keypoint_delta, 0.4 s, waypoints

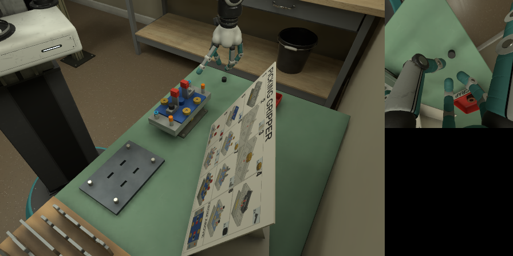R 109 552 838, -1 100 0, 81 1 -58, 29, tips 0 -22 147, 113 -36 129, 14 19 146, -13 18 146, -113 -36 129. Base. Camera 636, -1 73 68, 100 2 0

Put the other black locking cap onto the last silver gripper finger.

R504505504501501501501500501i500500500m500499500r500501500l500500500 B500500500
